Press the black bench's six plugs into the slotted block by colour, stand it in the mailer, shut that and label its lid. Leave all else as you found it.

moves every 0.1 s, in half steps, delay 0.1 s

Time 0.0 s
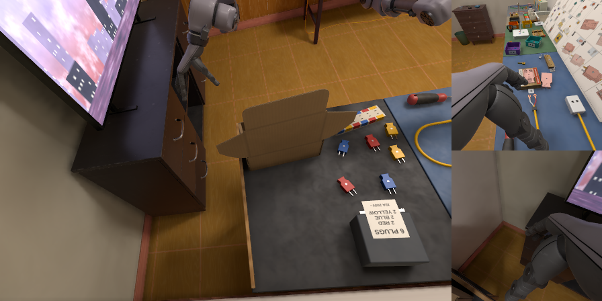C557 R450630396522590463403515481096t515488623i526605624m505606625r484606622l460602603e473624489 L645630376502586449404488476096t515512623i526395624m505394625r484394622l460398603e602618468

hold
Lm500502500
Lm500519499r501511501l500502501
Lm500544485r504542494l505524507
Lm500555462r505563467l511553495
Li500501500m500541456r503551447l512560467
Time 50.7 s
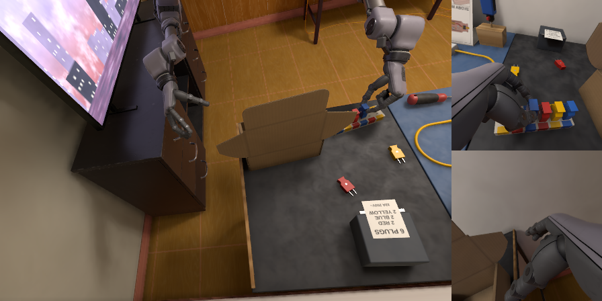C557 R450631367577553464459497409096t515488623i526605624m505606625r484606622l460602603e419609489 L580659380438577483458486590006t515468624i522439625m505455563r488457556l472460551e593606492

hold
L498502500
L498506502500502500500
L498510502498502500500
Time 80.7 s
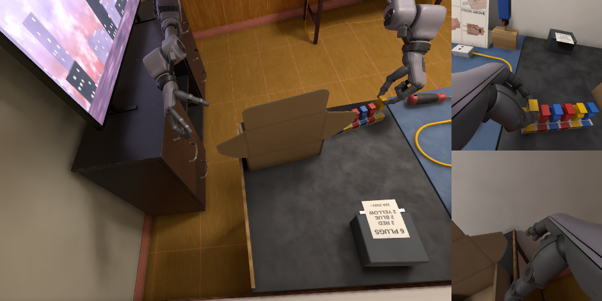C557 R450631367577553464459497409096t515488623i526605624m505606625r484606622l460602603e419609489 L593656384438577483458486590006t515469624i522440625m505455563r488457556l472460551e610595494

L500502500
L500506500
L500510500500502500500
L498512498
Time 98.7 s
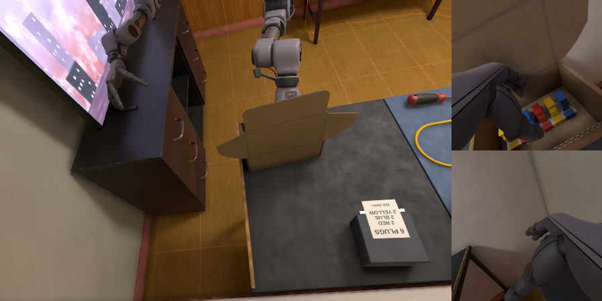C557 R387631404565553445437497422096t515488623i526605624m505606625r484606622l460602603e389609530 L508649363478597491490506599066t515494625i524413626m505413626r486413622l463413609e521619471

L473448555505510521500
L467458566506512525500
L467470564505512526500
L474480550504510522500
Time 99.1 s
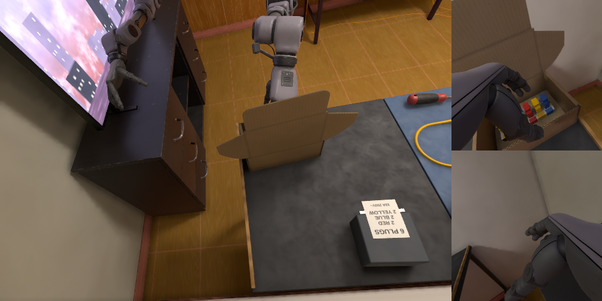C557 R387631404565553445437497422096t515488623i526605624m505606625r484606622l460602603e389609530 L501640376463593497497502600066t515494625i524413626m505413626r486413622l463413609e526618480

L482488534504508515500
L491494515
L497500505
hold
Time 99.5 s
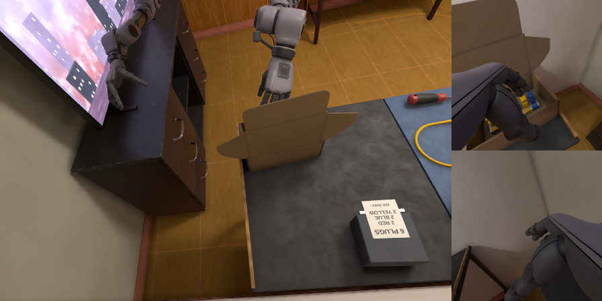C557 R387631404565553445437497422096t515488623i526605624m505606625r484606622l460602603e389609530 L499638380457590500500500600066t515494625i524413626m505413626r486413622l463413609e528617483

L500500500
B501501501
B505506509
B512515524
B521525542
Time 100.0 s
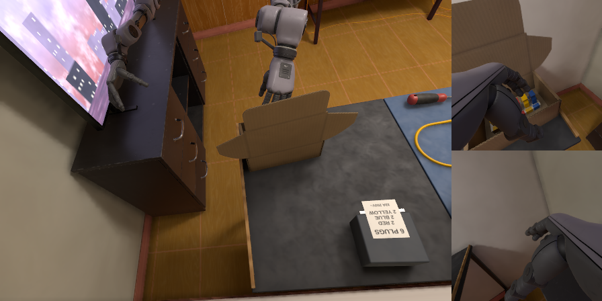C557 R391631400566553447439497421096t515488623i526605624m505606625r484606622l460602603e390609525 L503638379456590499497500600066t515494625i524413626m505413626r486413622l463413609e531617482

B528534557
B532540566
B534543569
B533542567
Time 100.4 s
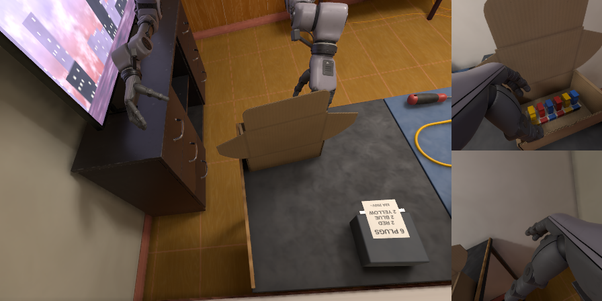C557 R422631373575553460454497411096t515488623i526605624m505606625r484606622l460602603e398609496 L536638372457590491480501598066t515494625i524413626m505413626r486413622l463413609e545617479

B530538562
B525531552
B517521535
B508510516
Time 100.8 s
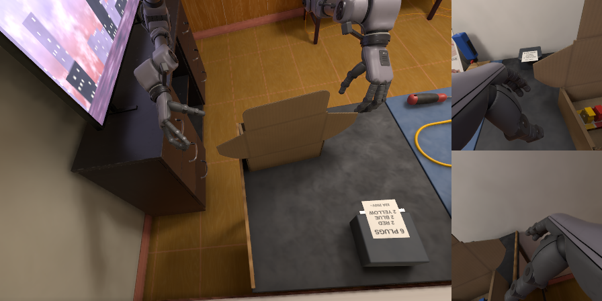C557 R452631355580553472468497405096t515488623i526605624m505606625r484606622l460602603e410609474 L566638372459590484465501594066t515494625i524413626m505413626r486413622l463413609e557617479

hold
hold
hold
hold
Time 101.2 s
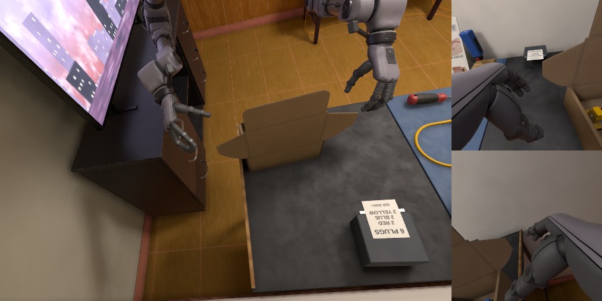C557 R452631355580553472469497405096t515488623i526605624m505606625r484606622l460602603e410609473 L566638372459590484465500593066t515494625i524413626m505413626r486413622l463413609e557617479

hold
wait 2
Lt500501500i500498500m500503499
Lt500506500i501493500m500520492r501510499l501504501
Lt500513500i501487500m500537474r503532485l505525499
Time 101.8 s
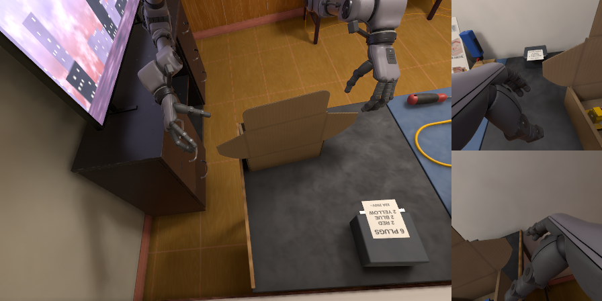C557 R453631355580553472469497405096t515488623i526605624m505606625r484606622l460602603e410609473 L566638372459590484464500593066t515494625i524412626m505415625r486413622l463413609e557617479

Lt500516499i501485499m500537458r503545461l510547481
Lt500512498m500522460r502533453l508544457
Lr501515464l504523456
Lr500503484
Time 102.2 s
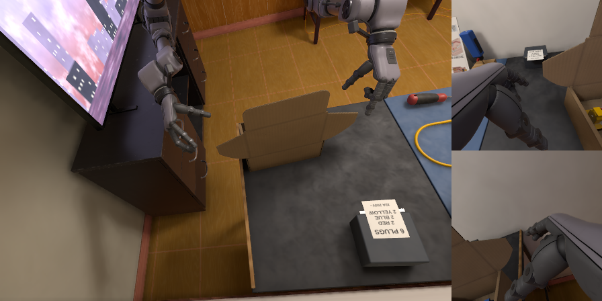C557 R453631355580553472469497405096t515488623i526605624m505606625r484606622l460602603e410609473 L566638372460590484464500593071t515512623i526395625m505456578r489460574l474464571e557617479

Lm500501497r500501493l499498489
Lr500499496l500499495
Rm500496500 Lr500499497
Rm500476497r501484501l501495502 Lm500500499
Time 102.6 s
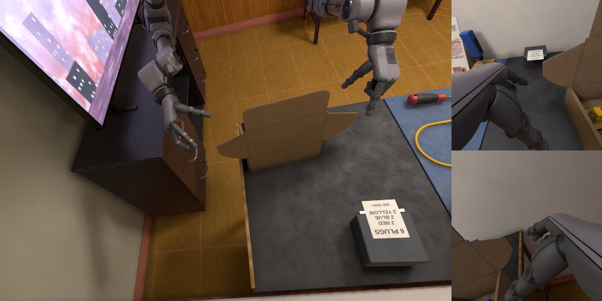C557 R453631355580553472469497405096t515488623i526605624m505606625r484606622l460602603e410609473 L566638372459590484464500593071t515512623i526395625m505457575r489460567l473463560e557617479

Rm500449480r504456492l506472506
Ri500499500m500445456r505438465l512443490
Rm500466457r503453448l511443461
Rm500488473r501479457l506467454
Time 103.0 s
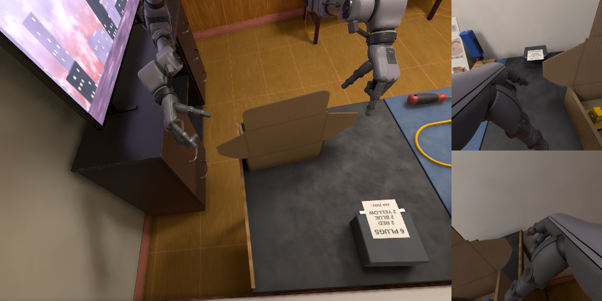C557 R453631355580553472469497405074t515488623i526604625m505549594r489549601l470556603e410609473 L566638372459590484464500593071t515512623i526395625m505457574r489460566l473463560e557617479

Rl501493470
Rm500499495r500500492l499501489
Rt500501500i500496501l500500495 Lt500499500i500501500
R506506503500496498500t500504501i499491501 L501500494500502502500t500496501i499504501
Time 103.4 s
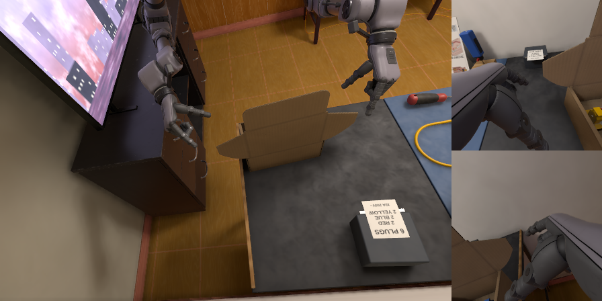C557 R453631355580553472469497405071t515488623i526604624m505544576r489540568l473538562e410609473 L566638372459590484464500593071t515512623i526395625m505457574r489460566l473463560e557617479

R515512508502492496500t500505501i499492501 L504500484499504506500t500493501i499507501
R531524514505484493500t500507501 L505500470496508516500t500490501i499509500
R544536517506476487500t500507502i500497501m500500499 L506500462495512528500t500489501i499510500
R558548517508468483500t500501500i500500501 L501500456494518540500t500489500i499510500
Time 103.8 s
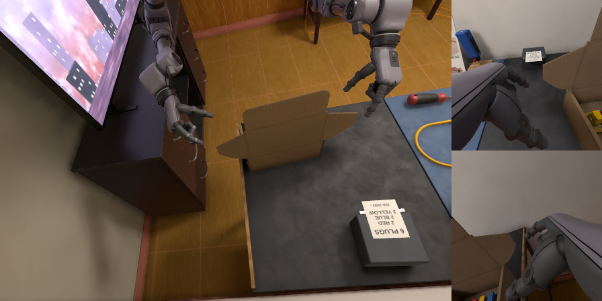C557 R459635358585549482479501402059t515495625i525595626m505544574r489540566l473537560e410610472 L566638367449585485470499595055t515501624i525407626m505457574r489460566l473463560e568616476

R567552514510462481500t500501500i500499500 L495502455493524547500t500489500i499510500
R568550506510462481500t500506500i500494500m500500499r500500499l500500499 L489504454492526553500t500489500i499511500
R559542497508468483500t500515502i499485501m500500497r500500497l500500498 L486504460492526555500t500497500i500502500
R543530493505476489500t500499500i500503500m500500501r500501500l500501500 L484504468490524551500t500488499i499511499m500500498r500500498l500500498
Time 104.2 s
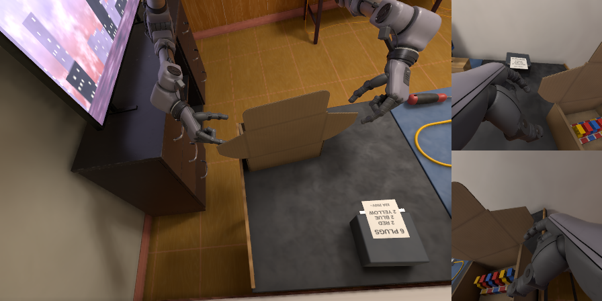C557 R471644360592539504501508400053t515499625i525591626m505544573r489540566l473537559e415614462 L563638359424565492486496599038t515490625i524418626m505457574r489460566l473463560e584612467

R529520493503484492500t500495499r500500501l500500501 L485504476491520545500t500500499i500502500m500499500r500500499l500500499
R515512496 L488504485494516536500t500498500i500503500m500500501r500500501l500500501
R504504498i500503499 L493502493496510522500t500501500m500500501r500500501l500500501
L496502500499506512500
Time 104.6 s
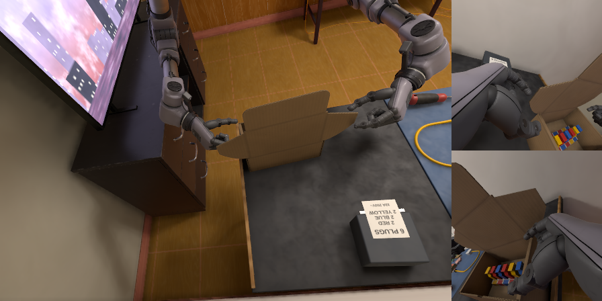C557 R477647359593534514511509401057t515498625i525595626m505544574r489540566l473537560e418615457 L560638355408540500500499600033t515487624i523422626m505456574r489460566l473463559e587610458

L498502502500502504500t500499500
hold
hold
hold
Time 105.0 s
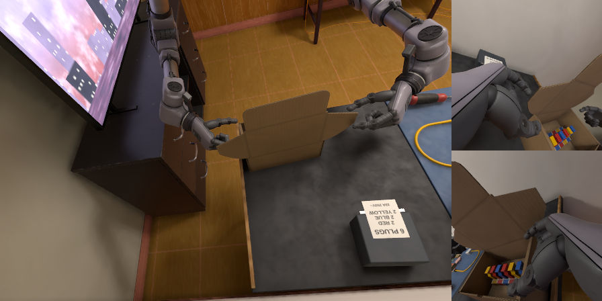C557 R476647359593534514511509401058t515497624i525596626m505544575r489540566l473537560e418615457 L560638355407538501501500600032t515486624i523422626m505457574r489460566l473463560e587610458

hold
L498500498
hold
L498500500
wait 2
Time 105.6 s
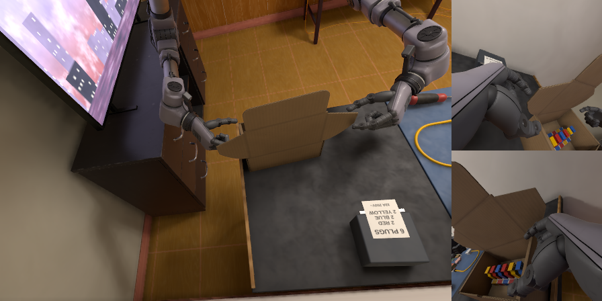C557 R476647359593534514511509401058t515497624i525596626m505544575r489540566l473537560e418615457 L559638355407538501501500600032t515486624i523422626m505457574r489460566l473463560e587610458

hold
R504506500
R508512501500498500500
R512518499
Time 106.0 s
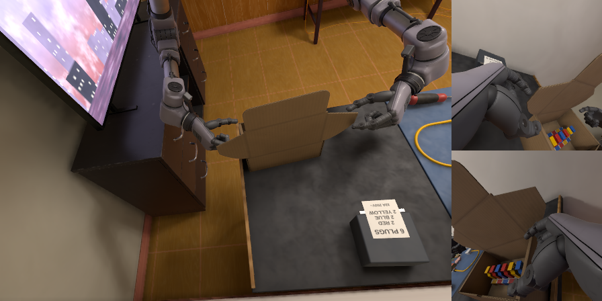C557 R477649360593534514512510401058t515497624i525596626m505544575r489540566l473537560e419616457 L559638355407538501501500600032t515486624i523422626m505457574r489460566l473463560e587610458

R512522497
R508524499 L496500502
R502522500 L491500507
R498516500 L484500518500498500500
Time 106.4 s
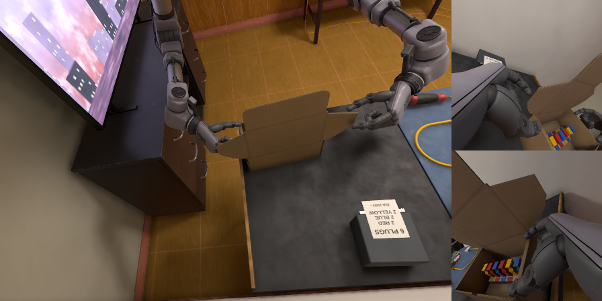C557 R479653359593534514512509401058t517496624i525595626m505544575r489540566l473537560e421616455 L558638356407538501501500600032t515486624i523422626m505457574r489460566l473463560e586611458

R498516502 L479500530500494500500
L477502542500490500500
Rt497502500i500503499 L476502548500486500500
Rt496502500 L474502547500484500500
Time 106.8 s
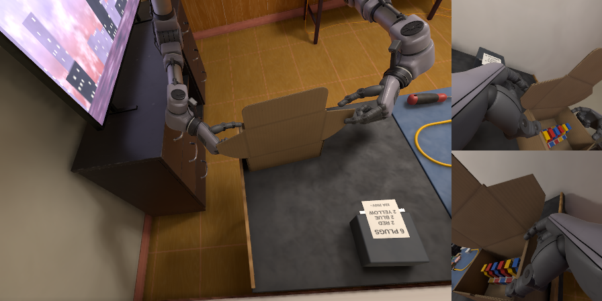C557 R479653359593533514512507401058t518495624i525594626m505544575r489540566l473537560e421616455 L554638364408538494493500600033t515486624i523420626m505457574r489460566l473463560e584611470

L469500545500484502500
R498514504t495503501 L461498540500484502500
Rt494503501i500503500 L456500535500486502500i500503500
Rt494503500 L452500529500486500500
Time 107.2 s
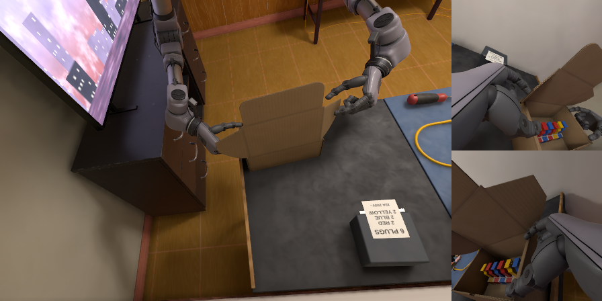C557 R479653359593533514512508401059t518496625i525594626m505544575r489540566l473537560e421616455 L547638370409537484483500599033t515486624i523420626m505457574r489460566l473463560e577612483

Rt493503500i500504500 L451500521500486500500i500503500
Rt493503500 L450498512500490500500i500503500
Rt492504500 L449500504
Ri500504499 L450500496500498500500i500504499
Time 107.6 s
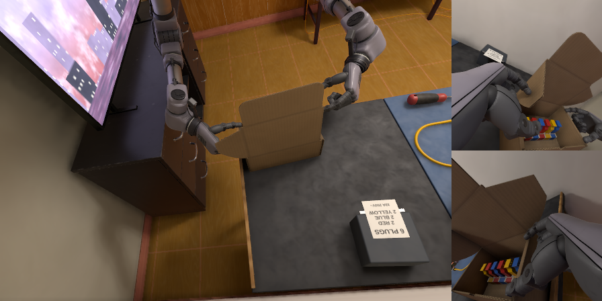C557 R479653359593533514512508401058t517496625i525595626m505544575r489540566l473537560e421616455 L536638373410538477476500597032t515486624i523421626m505457574r489460566l473463560e561614488

Rt494502500i500502500 L453500491
Rt497506501i500496501m500500498r500500499l500500499 L463500490i500502500
R498514504t498509501i500493501m500500497r500500497l500500497 L479500492
Rt498510501i500492500m500500497 L502500502
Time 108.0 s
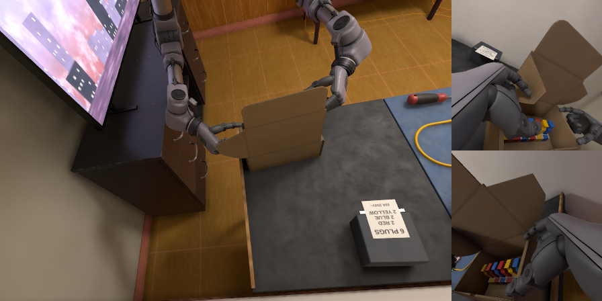C557 R479653359593533514512508401056t518497625i525594626m505544573r489540565l473537558e421616455 L530638371410537477475500597031t515486624i523424625m505457574r489460566l473463560e549616486

Rt498512501i499489500m500500497r500500497l500500497 L525500509i500499500
Rt497508501i499491501m500500497r500500497l500500498 L545502511500502500500i500498500
Rt497504500i500495501m500500497l500500498 L557500509500504500500i500497500
Rt497499500i500497501m500500497r500500497l500500498 L561500499500508500500
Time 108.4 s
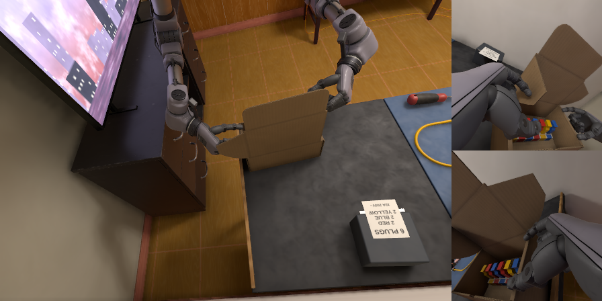C557 R479653358593533514512507401049t518504626i525592626m505544569r489540561l473537555e421616455 L540638372410538479477500597031t515486624i523423625m505457574r489460566l473463560e562615487

Rt497498499i500499500m500500497r500501498l500501498 L559500491502512500500i500497500
Rt497497500i500500499m500500499l500501499 L551506492504512502500i500499500
Rt496496499m500500501r500501501l500501501 L542510501506508503500
Ri500502500m500500503r500500502l500500502 L525518525509502505500
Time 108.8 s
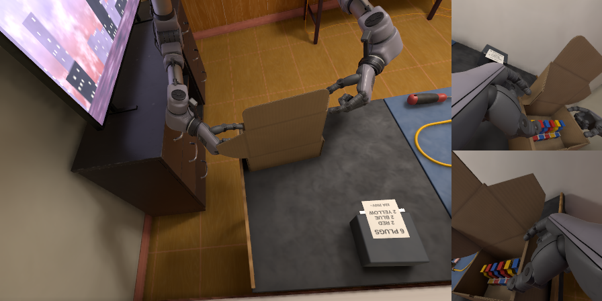C557 R479653358593533514512507401051t518502626i525592626m505544567r488541559l473538554e421616455 L549639371408537486484498599032t515486624i523421625m505457574r489460566l473463560e579611483

Rt496496499r500500503l500500503 L513526544511496505500
Rm500500503r500500503 L500530554513492506500
Ri500502500l500500502 L490530549513490506500
Ri500502500m500500502r500500502 L477528530510494503500
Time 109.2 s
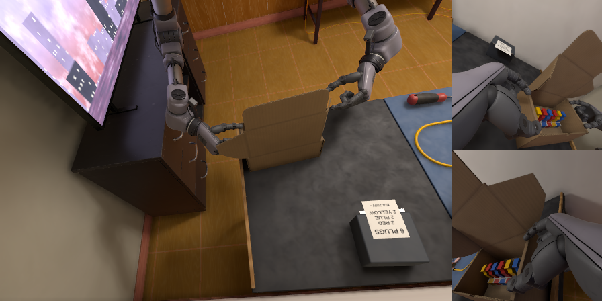C557 R479653358593533514512507401052t518501625i525593626m505544571r489541563l473538557e421616455 L550644380407535485480488597032t515486624i523421625m505457574r489460566l473463560e581608491

L465524510506496503500
Rt497496499m500500502r500499501l500500501 L456522495
L457522491
L462518484
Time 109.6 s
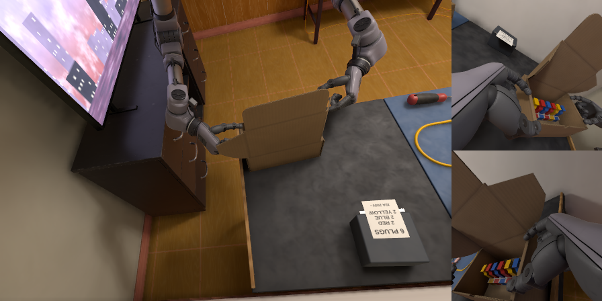C557 R479653358593533514512507401053t518500625i525593626m505544573r489540564l473538558e421616455 L542649380407534484478486597032t515486624i523421625m505457574r489460566l473463560e569612491

Rr500500501 L472514477
L487512474
L496512479
L499514488
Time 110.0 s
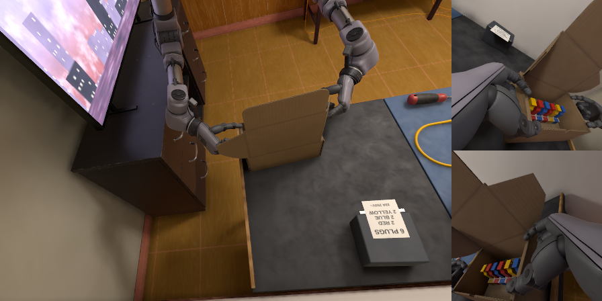C557 R479653358593533514512507401054t518500625i525593627m505544573r489540565l473538558e421616455 L538651375407534484478486597032t515486624i523421625m505457574r489460566l473463560e563615486

L500514496
L500514500
L500514504
L499514506
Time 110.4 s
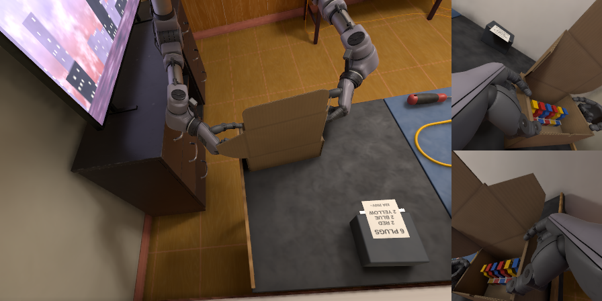C557 R479653358593533514512507401054t518499625i525592627m505544573r489540565l473538558e421616455 L538652374407533483478487597031t516486624i523425625m505457574r489460566l473463560e562615484

Li500496501
Li500495501
Li500494501
Lt499499500
